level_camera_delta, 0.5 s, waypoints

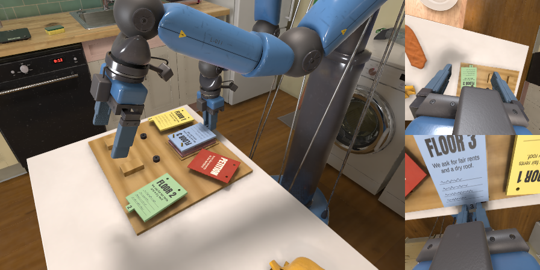R 23 561 776, 0 100 0, -58 0 81, 20. L -177 308 396, -37 92 -13, -55 -10 83, 94. Base. Camera 612, 0 62 79, 100 1 0

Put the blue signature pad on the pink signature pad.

R501512499500500500480 L500500500 B500500500
